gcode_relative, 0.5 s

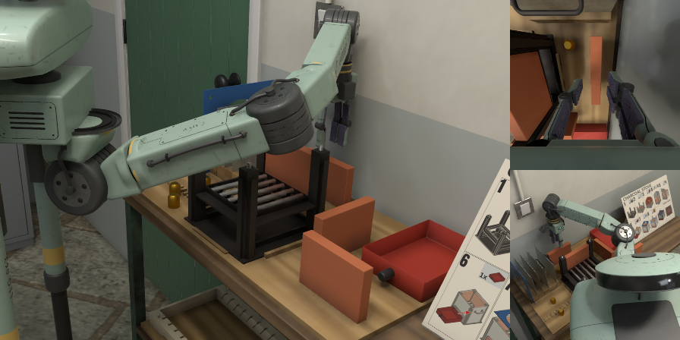R 698 278 160, -1 0 -100, 82 58 -1, 42. Base. Camera 491 -961 600, 3 92 -39, 100 -2 4

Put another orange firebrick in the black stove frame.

G91 G1 X1.2 Y0.7 Z-4.6
